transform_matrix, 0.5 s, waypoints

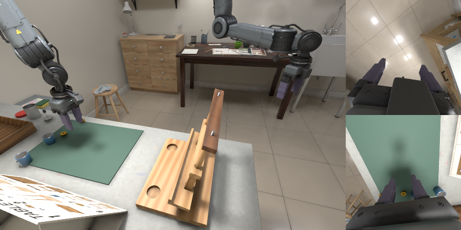R 91 -505 120, -2 -4 -100, 68 -73 2, 42. L 443 337 169, 0 0 -100, 0 -100 0, 94. Base. Camera 776 -413 513, -73 39 -56, 49 87 -4
right matrix: 0.730 0.684 -0.019 0.091 0.683 -0.730 -0.042 -0.505 -0.042 0.018 -0.999 0.120; gripper: 0.042
left matrix: 1.000 0.000 0.000 0.443 0.000 -1.000 -0.001 0.337 0.000 0.001 -1.000 0.169; gripper: 0.094
base: 0.000 0.000 0.000

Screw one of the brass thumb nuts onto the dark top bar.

right matrix: 0.481 0.877 -0.002 -0.013 0.877 -0.481 -0.005 -0.576 -0.005 0.001 -1.000 0.087
left matrix: 1.000 0.000 0.000 0.444 0.000 -1.000 0.000 0.337 0.000 0.000 -1.000 0.169
